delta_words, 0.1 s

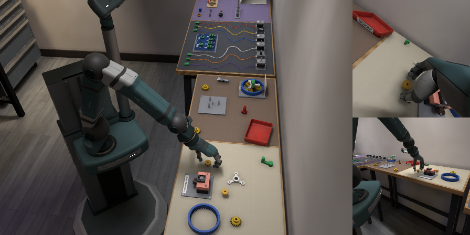R 73 1087 892, 3 100 8, 91 1 -43, 48, tips 15 15 125, 24 79 125, 6 79 125. Base. Camera 1117, -4 68 73, 100 5 0

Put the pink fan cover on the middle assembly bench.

R left 1 up 24 near 3 tipaway 0 open 9t501495500i500504500m500505500 B500500500
